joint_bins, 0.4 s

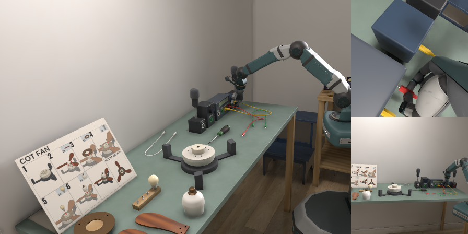R joints 22 39 81 50 96, 653 -211 32, 42 47 -77, -29 -74 -61, 0, tips 17 35 106, 19 55 108, 6 45 62. Torso joints 484. Base. Camera 464 1680 746, 27 -89 -37, -96 -25 -10

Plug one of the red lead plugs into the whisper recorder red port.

128 132 120 132 128 0 129 135 123 129 123 123 128 128 129 128 128 128 128
